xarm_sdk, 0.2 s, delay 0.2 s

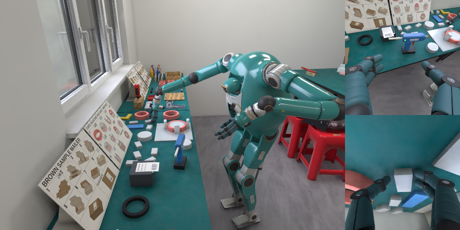R 605 -422 21, 35 6 -93, -17 99 0, 50, tips 0 -34 145, 12 33 146, -12 33 147. L 392 372 269, 64 -45 -63, -57 -82 0, 83, tips 0 51 146, 12 -49 147, -12 -50 147. Base. Camera 838 1251 761, -22 -90 -39, -97 25 -4
right.set_servo_cartesian([604.9, -422.4, 20.8, 180.0, 20.8, -170.1])
right.set_gripper_position(339)
right.move_thumb(0.0, -34.2, 145.3)
right.move_index(11.5, 32.8, 146.1)
right.move_middle(-11.5, 33.4, 147.0)
left.set_servo_cartesian([391.8, 372.2, 269.2, 179.9, -51.2, -34.7])
left.set_gripper_position(560)
left.move_thumb(0.0, 50.7, 145.7)
left.move_index(11.5, -49.5, 146.8)
left.move_middle(-11.5, -49.5, 146.8)
base.move(0.0, 0.0, 0.0)

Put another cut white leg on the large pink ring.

right.set_servo_cartesian([605.0, -422.6, 17.7, 180.2, 20.8, -170.1])
right.set_gripper_position(272)
right.move_thumb(0.0, -29.2, 145.3)
right.move_index(11.5, 29.0, 146.1)
right.move_middle(-11.5, 27.4, 146.0)
left.set_servo_cartesian([391.9, 372.2, 268.9, 179.9, -51.2, -34.7])
left.set_gripper_position(563)
left.move_thumb(0.0, 50.3, 145.8)
left.move_index(11.5, -49.8, 146.8)
left.move_middle(-11.5, -49.8, 146.8)
base.move(0.0, 0.1, 0.0)
